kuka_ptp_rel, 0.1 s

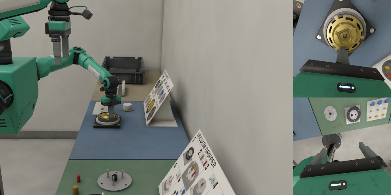R joints 4 138 26 99 -36 104 -154, 393 -368 549, 0 0 -100, 0 -100 0, 110. L joints 101 61 -115 114 -91 75 -10, 511 326 70, -1 0 -100, 89 47 -1, 0. Torso joints 638. Base. Camera 613 -1372 743, 6 95 -31, 100 -5 3

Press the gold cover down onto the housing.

; hold
